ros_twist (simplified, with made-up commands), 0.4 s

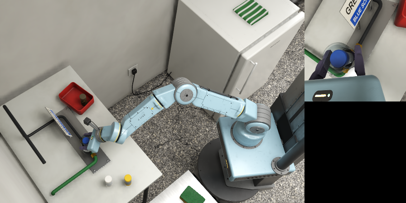R 850 -15 104, 74 -27 -62, -34 -94 0, 54. Base. Camera 707 643 1583, -11 -48 -87, -99 13 5

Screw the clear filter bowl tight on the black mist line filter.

twist: {linear: {x: -0.016, y: 0.002, z: 0.000}, angular: {x: 0.00, y: 0.00, z: -0.56}}
gripper: {position: 0.044}
cmd_vel: {linear: {x: 0.000, y: 0.000}, angular: {z: 0.000}}
